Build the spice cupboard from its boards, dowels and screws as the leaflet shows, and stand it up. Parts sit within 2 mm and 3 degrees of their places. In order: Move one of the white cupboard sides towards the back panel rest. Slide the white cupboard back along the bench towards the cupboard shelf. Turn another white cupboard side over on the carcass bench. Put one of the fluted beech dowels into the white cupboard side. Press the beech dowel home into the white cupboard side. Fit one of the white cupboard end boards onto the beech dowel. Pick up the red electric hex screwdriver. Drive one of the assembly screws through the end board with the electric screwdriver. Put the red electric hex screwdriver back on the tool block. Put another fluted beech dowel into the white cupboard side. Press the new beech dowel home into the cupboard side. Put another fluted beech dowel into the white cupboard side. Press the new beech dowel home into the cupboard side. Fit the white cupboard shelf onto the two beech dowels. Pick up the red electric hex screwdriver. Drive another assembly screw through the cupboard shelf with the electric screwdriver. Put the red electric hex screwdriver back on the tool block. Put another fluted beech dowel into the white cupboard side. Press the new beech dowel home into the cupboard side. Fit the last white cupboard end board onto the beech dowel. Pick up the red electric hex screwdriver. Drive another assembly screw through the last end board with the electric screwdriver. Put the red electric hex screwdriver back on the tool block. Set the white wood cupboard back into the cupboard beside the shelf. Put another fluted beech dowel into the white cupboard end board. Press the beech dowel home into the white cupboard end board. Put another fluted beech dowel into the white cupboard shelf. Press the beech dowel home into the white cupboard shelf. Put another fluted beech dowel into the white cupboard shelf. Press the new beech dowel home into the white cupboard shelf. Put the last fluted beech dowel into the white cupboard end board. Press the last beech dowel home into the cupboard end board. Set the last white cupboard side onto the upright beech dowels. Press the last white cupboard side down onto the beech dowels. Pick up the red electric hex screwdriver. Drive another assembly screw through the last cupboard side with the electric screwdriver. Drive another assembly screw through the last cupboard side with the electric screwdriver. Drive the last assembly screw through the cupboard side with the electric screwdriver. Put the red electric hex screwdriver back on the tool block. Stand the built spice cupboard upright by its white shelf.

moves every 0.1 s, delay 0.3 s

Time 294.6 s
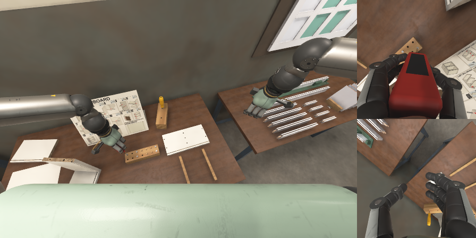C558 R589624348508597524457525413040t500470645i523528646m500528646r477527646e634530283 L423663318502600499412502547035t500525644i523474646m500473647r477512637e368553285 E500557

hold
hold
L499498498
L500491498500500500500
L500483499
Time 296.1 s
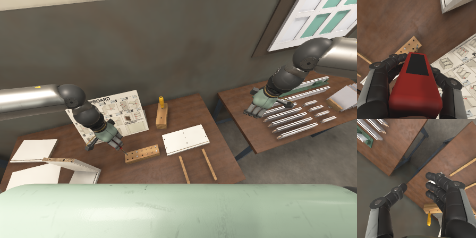C558 R589624348508597524457525413040t500470645i523528646m500528646r477527646e634529283 L423651318502600499412502547035t500525644i523474646m500473647r477512637e366548282 E500557

L500498499
L501498500
L507496505t500464483i500528489m500531488
L515495513
L524493524
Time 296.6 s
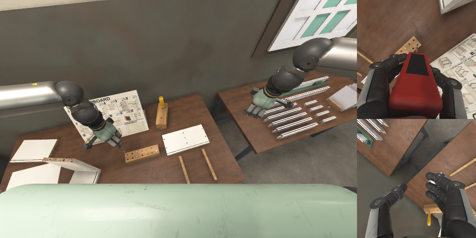C558 R589624348508597524457525413040t500470645i523528646m500528646r477527646e634530283 L423649318502600499412502547035t500525644i523474646m500473647r477512637e366547282 E500557

L532491532
L537489537
L539488538
L536489535e538493535
L530490528e533493527
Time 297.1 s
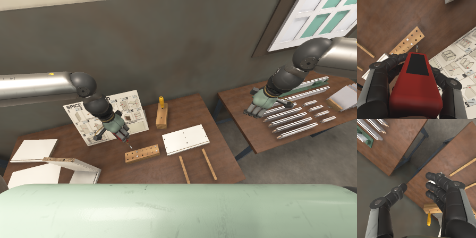C557 R589624348508597524457525413040t500470645i523528646m500528646r477527646e634530283 L433646329502600499412502548035t500526644i523474646m500473647r477512637e374545294 E500557

L521492520501500500500e523496518
L513494513e517498512
L505497505
hold
L499498499
